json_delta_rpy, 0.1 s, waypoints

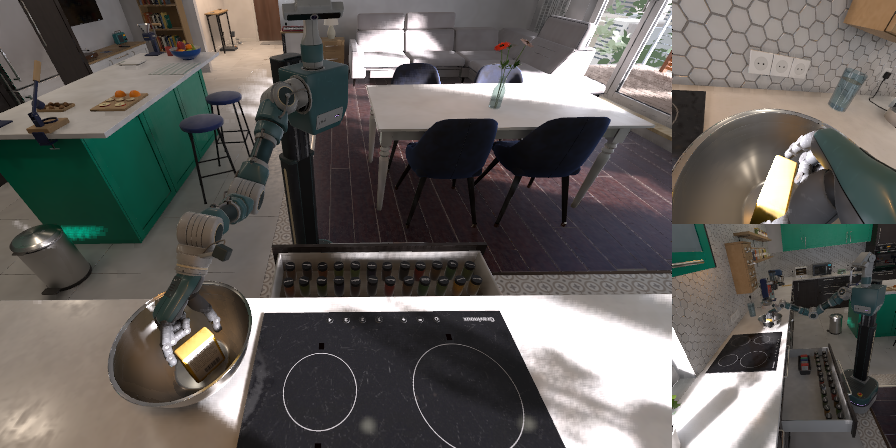R 499 -745 989, 38 -6 -92, 11 -99 12, 56, tips 15 -1 124, 15 95 125, 6 44 74, -10 40 65, -22 40 59. Camera 925 -764 1554, -55 54 -64, 71 71 -1

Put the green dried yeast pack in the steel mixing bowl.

{"arm": {"position": {"x": -0.4, "y": 1.0, "z": 8.7}, "grip": 0.67, "thumb": {"thumb_x": 0.0, "thumb_y": -7.0, "thumb_z": 0.0}, "index": {"index_x": 0.0, "index_y": 7.0, "index_z": 0.0}, "middle": {"middle_x": 0.0, "middle_y": 0.1, "middle_z": 0.2}, "ring": {"ring_x": -0.1, "ring_y": 0.1, "ring_z": 0.6}, "little": {"little_x": 0.3, "little_y": -0.2, "little_z": 0.8}}}
